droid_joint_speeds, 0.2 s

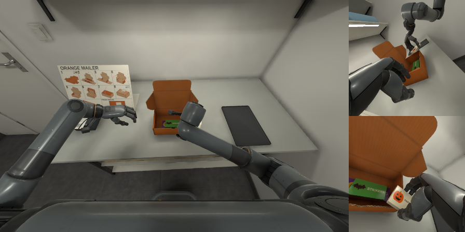R joints 24 32 -51 123 2 -106 82, 487 -94 935, 0 -1 -100, 92 -39 0, 49, tips 16 13 124, 26 78 125, 6 79 125, -15 78 121. L joints -2 52 1 118 98 -67 -52, 477 232 947, 12 -32 -94, -32 88 -34, 29, tips 17 -24 123, 26 -70 124, 6 -70 125, -15 -70 121. Torso joints 697. Base. Head 0 52. Camera 125 0 1445, 62 0 -79, 0 -100 0

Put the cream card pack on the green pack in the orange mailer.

[0.33, -0.21, -0.26, -0.26, 0.13, 0.33, -0.27, 0.64, 0.007, 0.000, 0.000, 0.000, 0.000, 0.000, 0.000, 0.000, 0.000, 0.000, 0.000, 0.000, 0.00, 0.00, 0.00, 0.01, 0.00, 0.00, 0.01, 0.70, 0.000, 0.000, 0.000, 0.000, 0.000, 0.000, 0.000, 0.000, 0.000, 0.000, 0.000, 0.000, -0.002, 0.000, 0.000, 0.00, 0.00, 0.00]
